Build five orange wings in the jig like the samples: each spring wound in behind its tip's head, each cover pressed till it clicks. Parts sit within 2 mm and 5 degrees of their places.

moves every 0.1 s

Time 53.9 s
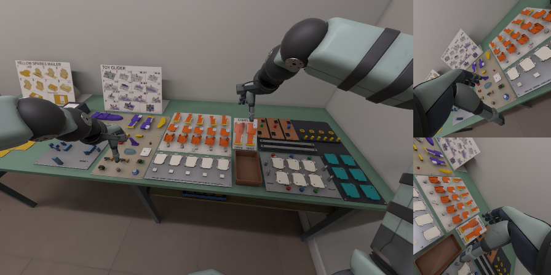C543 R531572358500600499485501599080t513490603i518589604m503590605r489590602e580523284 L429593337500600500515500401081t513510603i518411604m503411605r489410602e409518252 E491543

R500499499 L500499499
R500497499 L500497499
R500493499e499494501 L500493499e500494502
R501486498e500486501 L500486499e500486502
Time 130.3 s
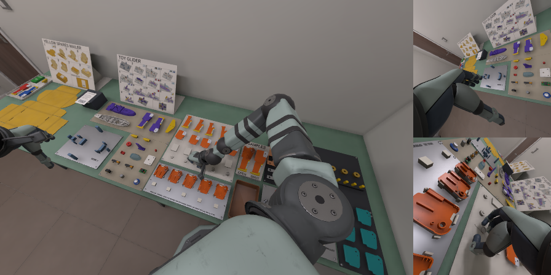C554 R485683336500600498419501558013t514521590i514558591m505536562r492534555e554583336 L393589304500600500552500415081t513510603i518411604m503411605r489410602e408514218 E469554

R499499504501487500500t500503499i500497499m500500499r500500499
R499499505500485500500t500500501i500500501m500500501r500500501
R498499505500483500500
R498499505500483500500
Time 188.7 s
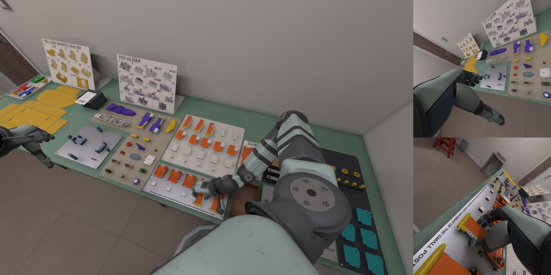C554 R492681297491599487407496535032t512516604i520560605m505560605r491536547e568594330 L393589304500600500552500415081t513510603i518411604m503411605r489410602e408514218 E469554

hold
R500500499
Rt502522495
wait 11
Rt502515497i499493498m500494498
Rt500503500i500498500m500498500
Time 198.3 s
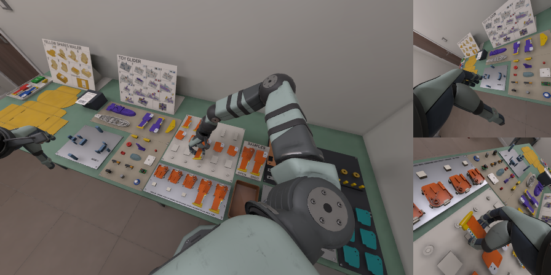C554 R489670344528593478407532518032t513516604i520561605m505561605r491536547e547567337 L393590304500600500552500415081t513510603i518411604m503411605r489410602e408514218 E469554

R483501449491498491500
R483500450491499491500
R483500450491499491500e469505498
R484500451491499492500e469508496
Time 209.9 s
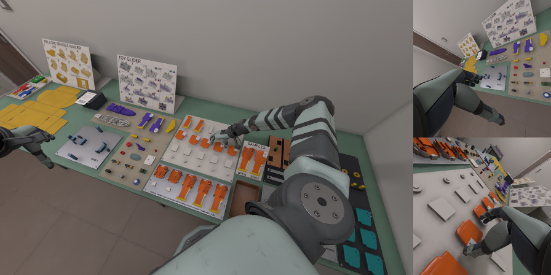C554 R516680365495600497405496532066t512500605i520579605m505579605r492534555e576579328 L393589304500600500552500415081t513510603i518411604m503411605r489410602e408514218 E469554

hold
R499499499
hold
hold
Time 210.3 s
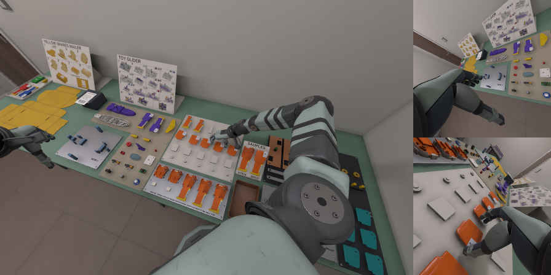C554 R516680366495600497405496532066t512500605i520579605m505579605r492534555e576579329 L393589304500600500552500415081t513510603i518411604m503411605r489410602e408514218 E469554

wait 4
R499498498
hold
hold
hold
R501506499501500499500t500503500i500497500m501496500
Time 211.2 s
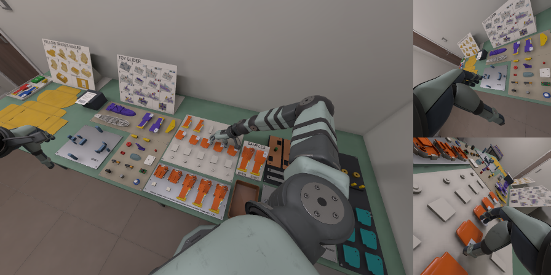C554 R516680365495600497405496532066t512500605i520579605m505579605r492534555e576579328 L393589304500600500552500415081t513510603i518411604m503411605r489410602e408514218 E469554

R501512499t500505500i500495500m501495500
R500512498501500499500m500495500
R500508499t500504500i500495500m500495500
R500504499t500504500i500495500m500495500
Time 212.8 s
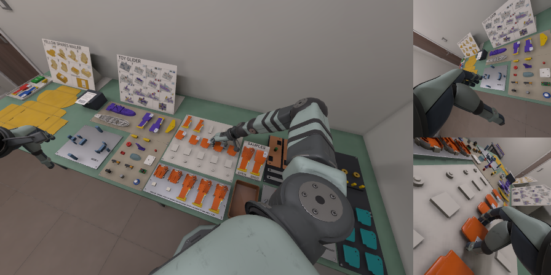C554 R516684365496600498405497532049t513507604i520569605m505569605r492535552e574581329 L393589304500600500552500415081t513510603i518411604m503411605r489410602e408514218 E469554

R500482496
R500478488
R499478477
R499485463
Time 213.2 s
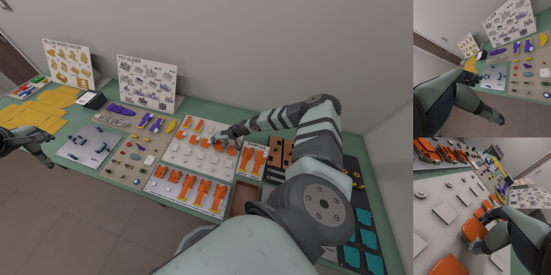C554 R516676361496600498405497532049t512507604i520569605m505569605r492535552e580576326 L393589304500600500552500415081t513510603i518411604m503411605r489410602e408514218 E469554

R499494452500499500500e523499485
R499499447
R499500447
R499499448
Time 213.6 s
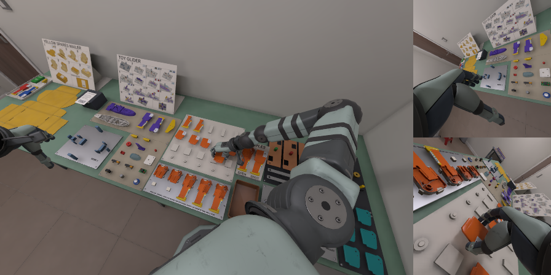C554 R516674341496600499405497532049t512507604i520569605m505569605r492535552e589576321 L393589304500600500552500415081t513510603i518411604m503411605r489410602e408514218 E469554

R499500448
R499500447
R499500448
R499500451
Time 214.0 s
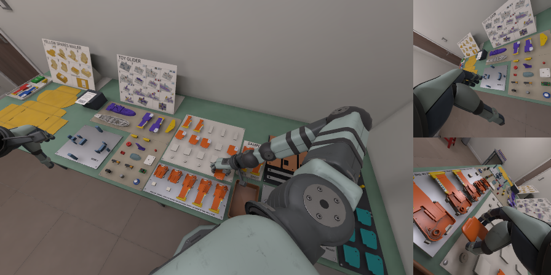C554 R515674320496600498405497532049t512507604i520569605m505569605r492535552e593578316 L393589304500600500552500415081t513510603i518411604m503411605r489410602e408514218 E469554

R499502455
R500505464
R500507474
R500506485
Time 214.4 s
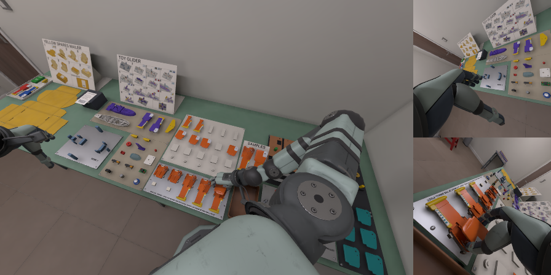C554 R515676305496600498405497532049t512507604i520569605m505569605r492535552e592582318 L393589304500600500552500415081t513510603i518411604m503411605r489410602e408514218 E469554

R499504491
R500502496
hold
hold
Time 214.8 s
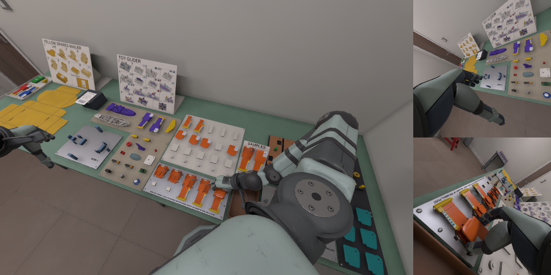C554 R515677303496600498405497532049t512507604i520569605m505569605r492535552e590584319 L393589304500600500552500415081t513510603i518411604m503411605r489410602e408514218 E469554

hold
Rt501504500
hold
hold
R500503499500501500500
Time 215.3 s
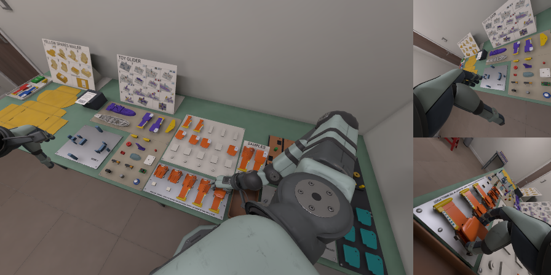C554 R515677303496600498405497532049t513507604i520569605m505569605r492535552e590584318 L393589304500600500552500415081t513510603i518411604m503411605r489410602e408514218 E469554

R500506500499502500500
R500506500499502500500
R500504499
hold
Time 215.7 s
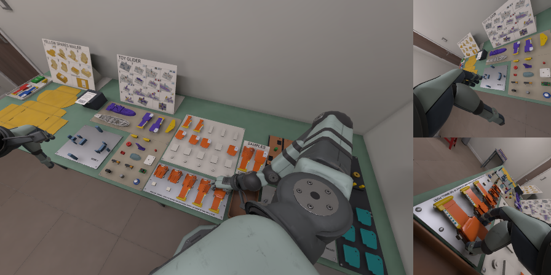C554 R515680303496600497406497534049t513507604i520568605m505569605r492535552e588585320 L393589304500600500552500415081t513510603i518411604m503411605r489410602e408514218 E469554

R500501499
hold
hold
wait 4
Rt499504500m500498500
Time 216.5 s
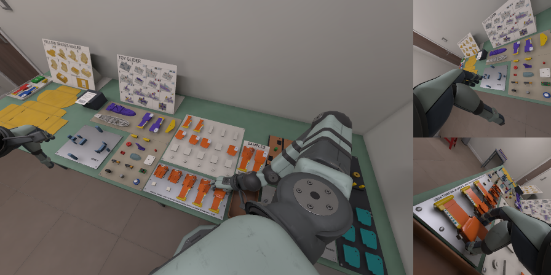C554 R515680303496600497406497534049t513507604i520568605m505569605r492535552e588585320 L393589304500600500552500415081t513510603i518411604m503411605r489410602e408514218 E469554

Rt500502500i500499500m500499500
Rt500499500i500501500m500501500
hold
Rt500499500i500501500m500501500
Rt500499500i500502500m500502500
Rt500497500i500503500m500503500
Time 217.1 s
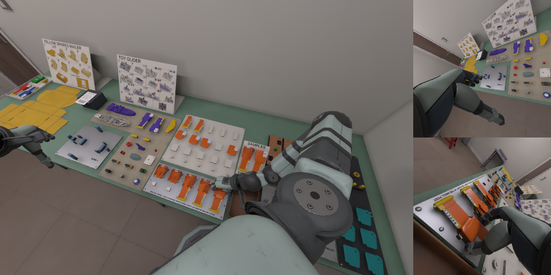C554 R515680303496600497406497534052t513505604i520570606m505570605r492535552e588585320 L393589304500600500552500415081t513510603i518411604m503411605r489410602e408514218 E469554

Rt500494500i500507500m500507500r500500501
Rt500492500i500510500m500510500r500499502
Rt500493500i500510500m500509500r500499503
Rm500506500
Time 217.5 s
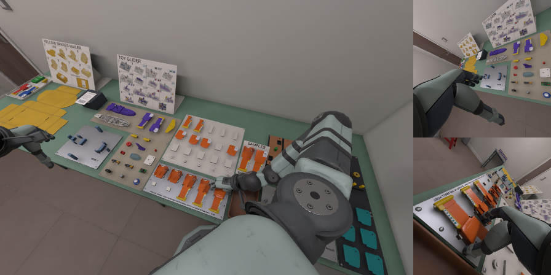C554 R515680303496600497406497534069t513498604i520580606m506579605r492534554e588585320 L393589304500600500552500415081t513510603i518411604m503411605r489410602e408514218 E469554

hold
R500499499r500500501
R500495499
R500489499
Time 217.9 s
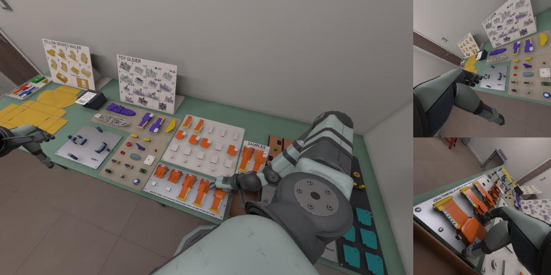C554 R515679303496600497406497534073t513496604i520583606m506582605r492534555e589585320 L393589304500600500552500415081t513510603i518411604m503411605r489410602e408514218 E469554

R502486503500504500500
R504486508500508500500
R506490513500513500500
R507496517500516500500
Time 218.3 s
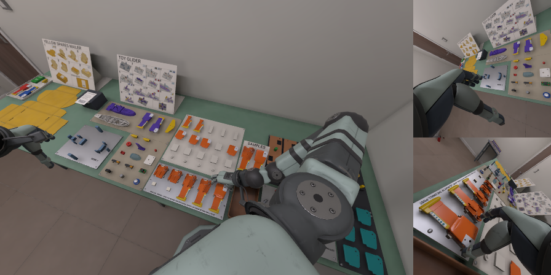C554 R517674307496600498411497546073t513496604i520583606m506582605r492534555e594582316 L393589304500600500552500415081t513510603i518411604m503411605r489410602e408514218 E469554

R507499521500518500500
R507500522501519500500
R507499522501519500500
R508499521500519500500e501502498
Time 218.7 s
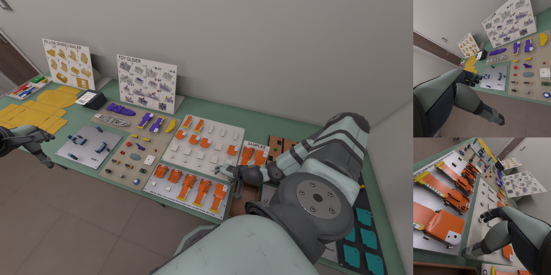C554 R520674317496600499427497568073t513496604i520583606m506582605r492534555e594582315 L393589304500600500552500415081t513510603i518411604m503411605r489410602e408514218 E469554

R508499522500519500500
R509500521500519500500
R507499521501518500500
R507499521501518500500
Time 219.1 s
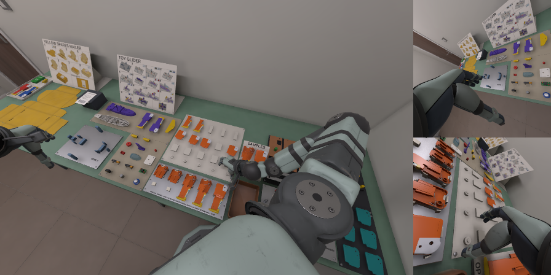C554 R523674326496600501448497585073t513496604i520583606m506582605r492534555e594582315 L393589304500600500552500415081t513510603i518411604m503411605r489410602e408514218 E469554

R507499522500519500500
R508499521500519500500
R508499521500519500500
R508500521500518499500
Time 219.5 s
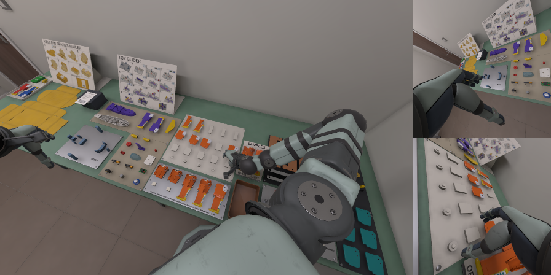C554 R526674336496600502473497596073t513496604i520582606m506582605r492534555e592581317 L393589304500600500552500415081t513510603i518411604m503411605r489410602e408514218 E469554

R507499521500518499500
R507499521500519500500
R508499521500519500500
R509500521500519500500
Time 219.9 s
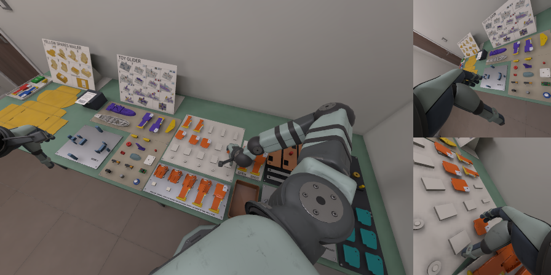C554 R529674345497600502499498600073t513496604i520582606m506582605r492534555e587579322 L393589304500600500552500415081t513510603i518411604m503411605r489410602e408514218 E469554

R509500522500520500500
R509500521500520500500
R509503520500519499500e476509513
R508509519500517499500
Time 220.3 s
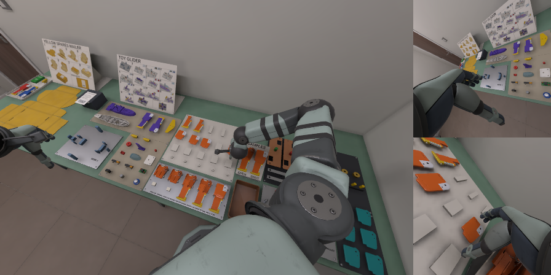C554 R533675354498600503526497597073t513496604i520582606m506582605r492534555e578581328 L393589304500600500552500415081t513510603i518411604m503411605r489410602e408514218 E469554

R506511515500514499500
R505509511501511500500
R504507506500507500500
R502504504500504500500
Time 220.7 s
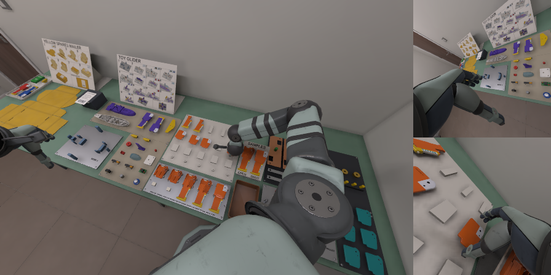C554 R535679359499600503539497592073t513496604i520582606m506582605r492534555e572584330 L393589304500600500552500415081t513510603i518411604m503411605r489410602e408514218 E469554

hold
hold
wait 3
R501504499500500499500
R503508499500499499500
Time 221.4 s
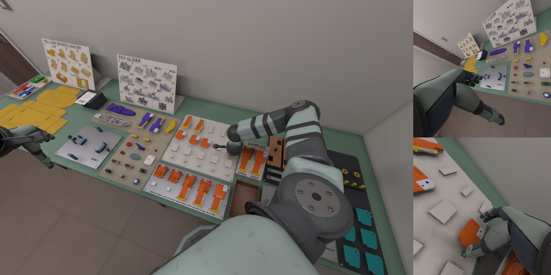C554 R535680359499600503540497592073t513496604i520582606m506582605r492534555e571585330 L393589304500600500552500415081t513510603i518411604m503411605r489410602e408514218 E469554

R502510499500499499500
R501509500
R500507499
R500504499
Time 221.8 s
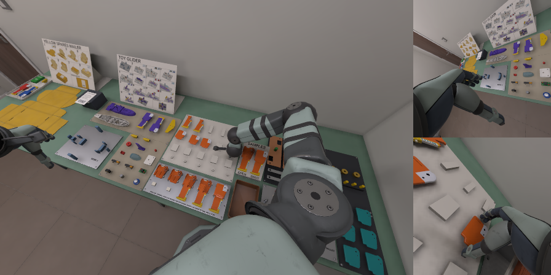C554 R535684359500600503539497592073t513496604i520582606m506582605r492534555e570586330 L393589304500600500552500415081t513510603i518411604m503411605r489410602e408514218 E469554

R500501499
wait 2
Rt500504500i500497500m500496500
Rt500506500i500496500m500495500
Ri500496500m500495500
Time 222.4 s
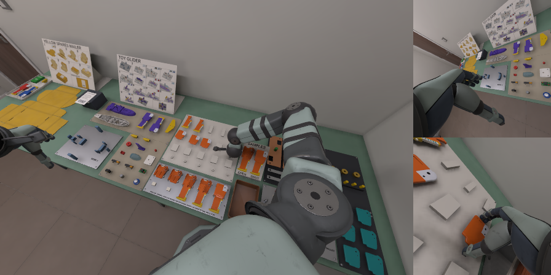C554 R535685359500600503539497592067t513499605i520580606m506579605r492534555e570587330 L393589304500600500552500415081t513510603i518411604m503411605r489410602e408514218 E469554

Rt499505500i500496500m500495500
Rt499505500i500496500m500495500
Rt499500500i500496500m499500500
Ri500496500m500501500
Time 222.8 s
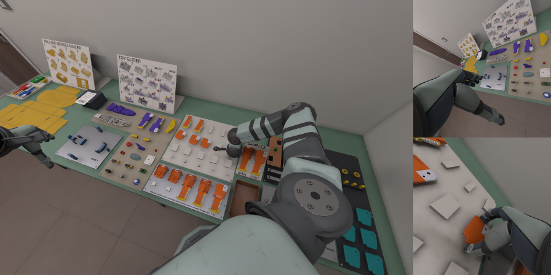C554 R535685359500600503539497592062t513501604i520576606m505577605r492534555e570587330 L393589304500600500552500415081t513510603i518411604m503411605r489410602e408514218 E469554

Rt500505500i499500500m500498500
Rt501507501i500501500r500500498
R500498499
R500497499499500500500t500505500i500499500r500500498
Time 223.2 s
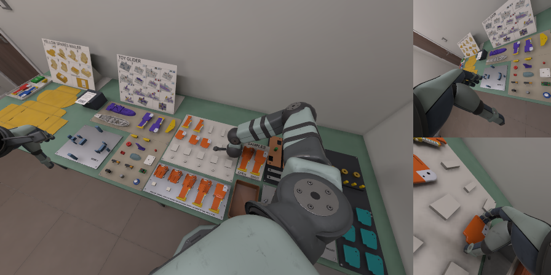C554 R535685359500600503539497592062t513503605i520577605m505577605r492534554e570587330 L393589304500600500552500415081t513510603i518411604m503411605r489410602e408514218 E469554

R500496499t500504500i500498500r500501498
R499494499m500497500
R496492500
R490493502500499499500
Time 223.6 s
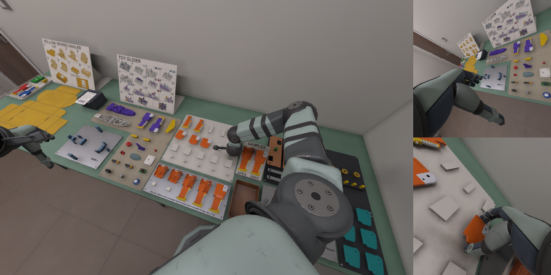C554 R535683359500600502539498592062t513503604i520577605m505577605r492535552e570586331 L393589304500600500552500415081t513510603i518411604m503411605r489410602e408514218 E469554

R482496505500498499500
R472498508500497499500
R461498511499495499500
R462499511499495499500e470507506
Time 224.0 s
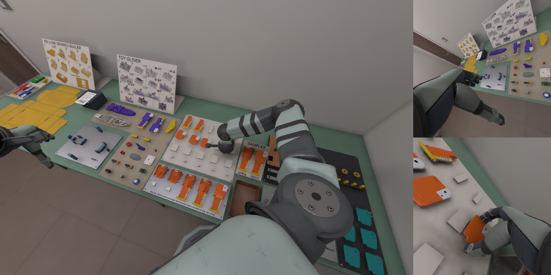C554 R524682363501600502535498594062t513503604i520577605m505577605r492535552e560586334 L393589304500600500552500415081t513510603i518411604m503411605r489410602e408514218 E469554

R474501507e479507503
R487503503500499500500e488504502
R495504501
hold
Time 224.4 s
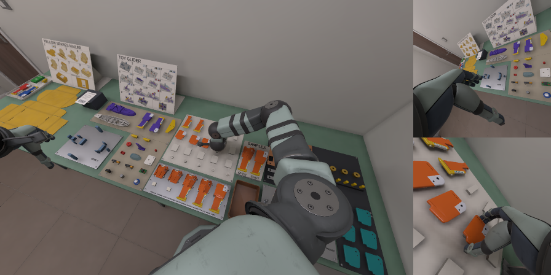C554 R516683365502600501532498595062t513503604i520577605m505577605r492535552e554588335 L393589304500600500552500415081t513510603i518411604m503411605r489410602e408514218 E469554

R501501499
hold
hold
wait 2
R500502498501499499500
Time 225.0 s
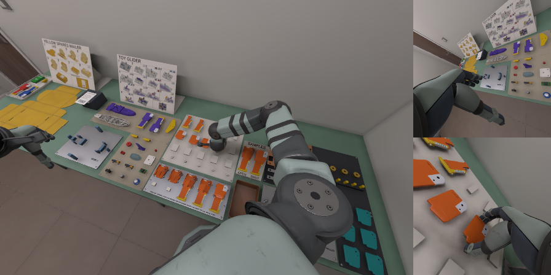C554 R516684365502600501532498595062t513503604i520577605m505577605r492535552e554589334 L393589304500600500552500415081t513510603i518411604m503411605r489410602e408514218 E469554

R499504498501498498500
hold
R499501499
R500500499500500499500
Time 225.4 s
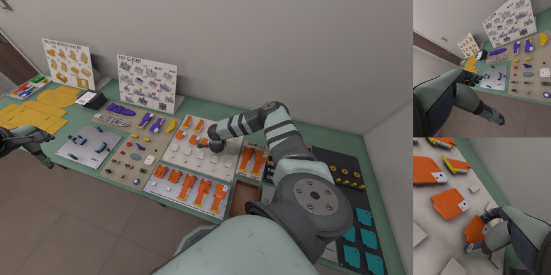C554 R516685365503600502530497595062t513503604i520577605m505577605r492535552e553589334 L393589304500600500552500415081t513510603i518411604m503411605r489410602e408514218 E469554

hold
hold
R500500499t499503500i500499500m500498500
Rt500501500m500499500
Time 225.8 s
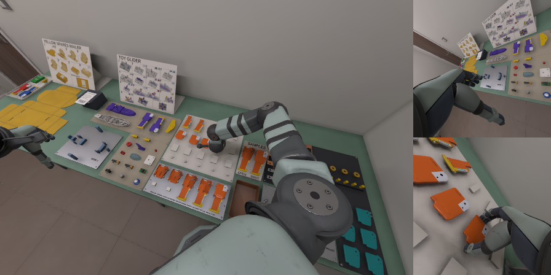C554 R516685365504600502530497595062t513502604i520577605m505577605r492535552e552590335 L393589304500600500552500415081t513510603i518411604m503411605r489410602e408514218 E469554

Rt500499500i500501500m500501500
hold
Rt500499500i500501500m500501500
Rt500499500i500502500m500501500
Rt500496500i500504500m500503500
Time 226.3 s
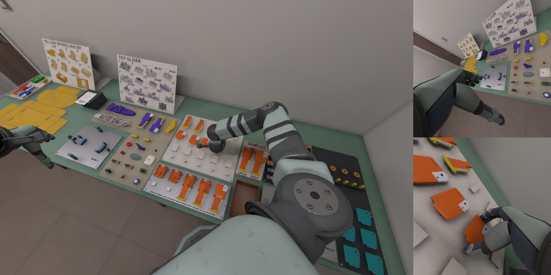C554 R516685365504600502530497595065t513501604i520579605m505579605r492535552e552590335 L393589304500600500552500415081t513510603i518411604m503411605r489410602e408514218 E469554

Rt501494500i500504500m500504500
Rt501494500
Rt501496500m500501500
hold
R500499499501498500500t500499500
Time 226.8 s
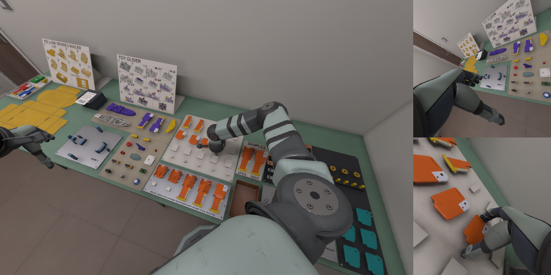C554 R516685365504600502530497595074t513495604i520582605m505582605r492535552e552590335 L393589304500600500552500415081t513510603i518411604m503411605r489410602e408514218 E469554

R500499499500496500500
R501498499500493501500
R501498499500490501500t499500500
R501497499500487500500t499501500r500500501
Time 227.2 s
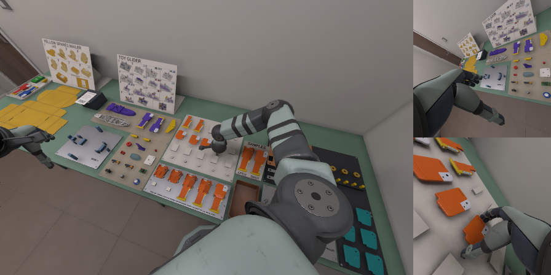C554 R516685365503600502519497598075t513494604i520582605m505582605r492535552e555588334 L393589304500600500552500415081t513510603i518411604m503411605r489410602e408514218 E469554

R500497499500484500500t499502500r500499502
R501497499500483501500
R501497499500483501500r500499502
R500497499500482500500
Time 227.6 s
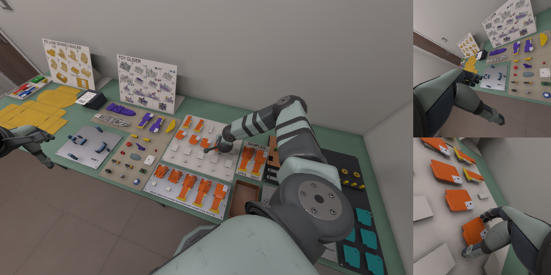C554 R516684365502600503495498600073t513496604i520582605m505582605r492534554e562583334 L393589304500600500552500415081t513510603i518411604m503411605r489410602e408514218 E469554

R500498499499482500500r500500501
R500498499499482501500r500500501
R500497499500482501500e514497495
R500496500500482501500
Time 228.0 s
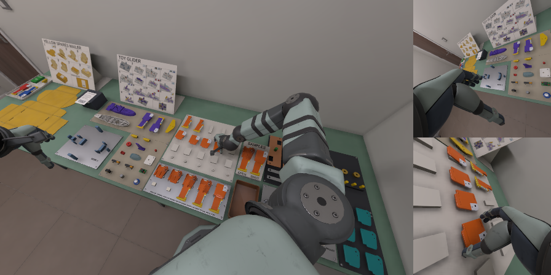C554 R516683365501600502472498596073t513496604i520582605m505582605r492534555e568579332 L393589304500600500552500415081t513510603i518411604m503411605r489410602e408514218 E469554

R501497500500483501500
R501497500500483501500
R501498499500482500500
R500497499500482500500
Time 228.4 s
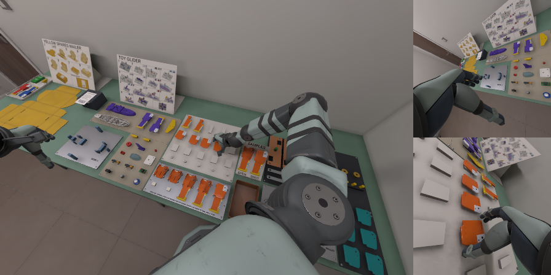C554 R516682365500600502446498584073t513496604i520582605m505582605r492534555e572578331 L393589304500600500552500415081t513510603i518411604m503411605r489410602e408514218 E469554

R500497499500483500500
R500497499500483501500
R500497499500482501500
R501497499500482500500
